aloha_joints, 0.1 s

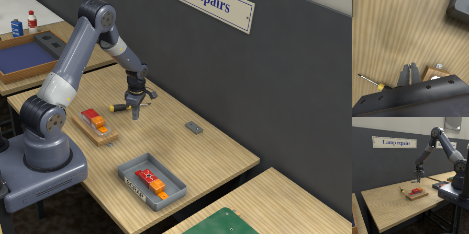R joints -12 46 93 0 40 -113, 494 91 99, 1 0 -100, -82 -57 -1, 8. Torso joints 589. Base. Camera -383 -1091 1136, 56 60 -57, 76 -64 8
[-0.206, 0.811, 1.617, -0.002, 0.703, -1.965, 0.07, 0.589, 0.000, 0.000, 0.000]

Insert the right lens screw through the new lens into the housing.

[-0.279, 0.721, 1.779, 0.004, 0.638, -2.383, 0.00, 0.589, 0.000, 0.000, 0.000]
